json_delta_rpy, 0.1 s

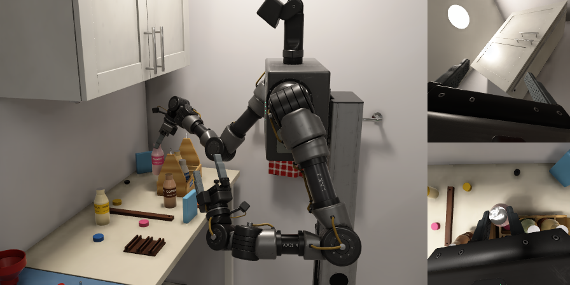R 605 -497 226, 50 3 -86, 5 -100 0, 32. L 304 239 379, 26 -59 77, 56 -55 -62, 110. Base. Camera 169 1517 824, 9 -96 -28, -100 -9 -1

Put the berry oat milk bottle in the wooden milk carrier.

{"right": {"position": {"x": -11.5, "y": -2.4, "z": 0.0}, "rotation": {"roll": 0.1, "pitch": -0.1, "yaw": -1.8}, "grip": 0.00}}
